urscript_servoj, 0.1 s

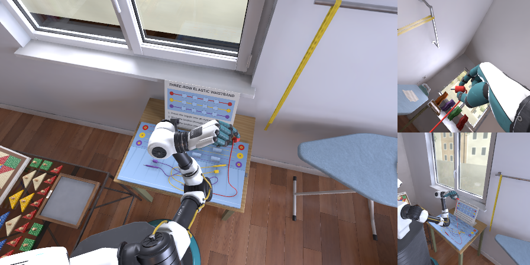R joints 36 29 123 -83 -101 4, 257 -475 554, -39 -82 -42, 11 -49 86, 3, tips 15 34 124, 20 60 125, 6 45 62, -10 43 56, -22 42 51. Torso joints 359. Base. Camera 13 -294 1118, 46 -13 -88, -29 -96 -1
servoj([0.6285, 0.5130, 2.1470, -1.4407, -1.7666, 0.0685])
rq_move(246)
set_thumb([0.015, 0.034, 0.124])
set_index([0.020, 0.060, 0.125])
set_middle([0.006, 0.045, 0.062])
set_ring([-0.010, 0.043, 0.056])
set_little([-0.022, 0.042, 0.051])
set_torso([0.359])
set_base([0.000, 0.000, 0.0000])

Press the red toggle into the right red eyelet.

servoj([0.3954, 0.5456, 2.1903, -1.4095, -1.7899, 0.1439])
rq_move(255)
set_thumb([0.018, 0.057, 0.115])
set_index([0.020, 0.038, 0.115])
set_ring([-0.010, 0.044, 0.055])
set_little([-0.021, 0.041, 0.051])
set_base([0.000, 0.000, -0.0004])
